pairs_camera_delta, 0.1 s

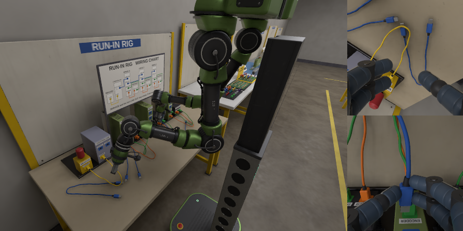R -101 34 1309, -14 84 53, -52 39 -76, 8, tips 0 -12 145, 12 13 146, -12 14 148. L -257 228 784, -32 62 72, -20 70 -69, 30, tips 0 24 145, 12 -23 146, -12 -23 147. Base. Camera 843, 5 -87 -50

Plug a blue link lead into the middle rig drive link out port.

R: position x=-30 y=-3 z=+10 rotation rx=-0.3 ry=+1.1 rz=+0.4 grip=-8 thumb thumb_x=+0 thumb_y=+14 thumb_z=-6 index index_x=+0 index_y=-11 index_z=-4 middle middle_x=+0 middle_y=-14 middle_z=-6 | L: position x=+0 y=+0 z=+0 grip=-1 thumb thumb_x=+0 thumb_y=-1 thumb_z=+0 index index_x=+0 index_y=+0 index_z=+0 middle middle_x=+0 middle_y=+1 middle_z=+0 | base forward=+0 left=+0 turn_left=+0.0
